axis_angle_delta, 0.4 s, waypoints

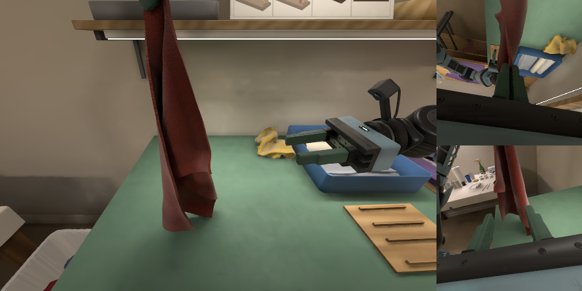R 484 -147 263, 2 99 -17, 100 -2 0, 51. L 501 85 476, 0 -53 -85, 100 -3 2, 3. Base. Head 0 33. Camera 233 0 431, 84 0 -54, 0 -100 0

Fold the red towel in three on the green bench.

right position: -2.3 3.6 -0.6; rotation: 0.25 0.01 -0.97 5.4
left position: 0.0 0.0 0.0; rotation: -0.22 0.26 0.94 0.1; gripper: 0.4
